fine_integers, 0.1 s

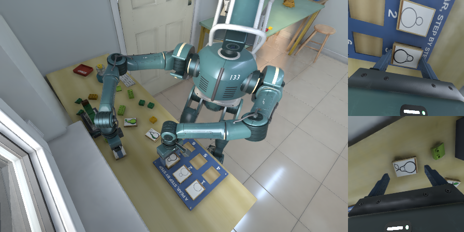R 524 -336 54, 0 1 -100, -58 -82 0, 94. L 463 -84 42, 4 7 -100, 89 -45 0, 72. Base. Camera 797 42 798, -59 -22 -78, -40 91 5
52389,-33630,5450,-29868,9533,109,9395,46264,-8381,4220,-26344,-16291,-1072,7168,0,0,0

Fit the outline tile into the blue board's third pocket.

52384,-33632,5446,-29868,9536,111,9395,46200,-8372,3334,-26357,-16289,-1065,6300,-4,-3,-1
